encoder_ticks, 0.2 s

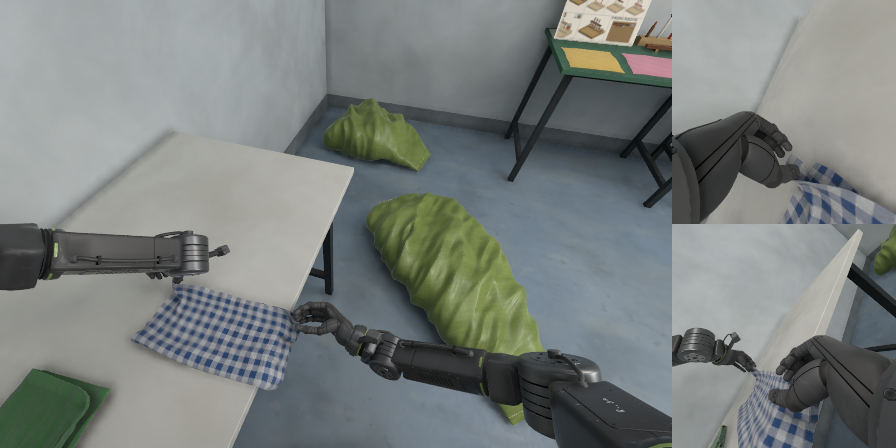R joints 33 23 -92 70 45 39 97, 405 80 835, -17 98 13, 98 18 -12, 19, tips 12 24 104, 18 55 105, 3 55 105, -11 56 102, -23 57 92. L joints 83 46 -127 93 39 -78 116, 507 379 848, -11 27 -96, -66 -74 -13, 19, tips 13 -24 105, 18 -55 105, 3 -55 105, -11 -55 102, -24 -57 92. Torso joints 793. Base. Head 0 49. Camera 132 1 1461, 66 0 -75, 0 -100 0
2418,2306,997,2840,2555,2488,3148,19,12,24,104,18,55,105,3,55,105,-11,56,102,-23,57,92,2991,2575,599,3102,2489,1166,3370,19,13,-24,105,18,-55,105,3,-55,105,-11,-55,102,-24,-57,92,793,0,0,2048,2048,2602

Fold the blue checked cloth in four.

2434,2303,992,2815,2542,2503,3155,26,12,21,104,18,58,105,3,58,105,-11,58,102,-23,60,92,3000,2589,601,3111,2476,1181,3366,25,13,-20,105,18,-58,105,3,-57,105,-11,-58,102,-23,-60,92,793,0,0,2048,2048,2602
